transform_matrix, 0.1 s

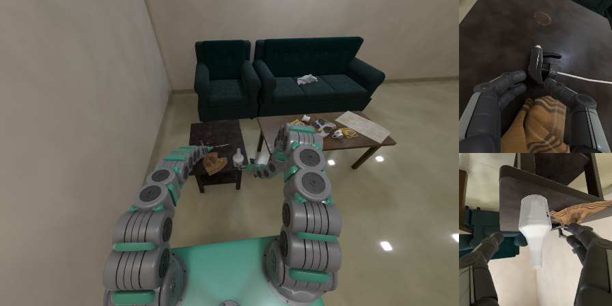R 713 -198 108, 75 36 -56, -44 90 0, 105, tips 0 -62 146, 12 60 147, -12 60 147. L 945 89 45, 72 -10 -69, 9 -97 24, 28, tips 0 22 145, 12 -23 146, -12 -23 146. Camera 27 -8 1038, 65 -7 -76, -11 -99 0
right matrix: -0.501 -0.436 0.747 0.713 -0.246 0.900 0.361 -0.198 -0.830 -0.003 -0.558 0.108; gripper: 0.105; thumb: 0.000 -0.062 0.146; index: 0.012 0.060 0.147; middle: -0.012 0.060 0.147
left matrix: 0.689 0.092 0.719 0.945 0.236 -0.966 -0.102 0.089 0.686 0.240 -0.687 0.045; gripper: 0.028; thumb: 0.000 0.022 0.145; index: 0.012 -0.023 0.146; middle: -0.012 -0.023 0.146

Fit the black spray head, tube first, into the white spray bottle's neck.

right matrix: -0.501 -0.436 0.748 0.713 -0.245 0.900 0.360 -0.199 -0.830 -0.003 -0.558 0.108; thumb: 0.000 -0.062 0.145; index: 0.012 0.061 0.147; middle: -0.012 0.061 0.147
left matrix: 0.673 0.141 0.726 0.951 0.307 -0.946 -0.101 0.086 0.673 0.291 -0.680 0.040; gripper: 0.032; thumb: 0.000 0.025 0.146; index: 0.012 -0.024 0.147; middle: -0.012 -0.024 0.147
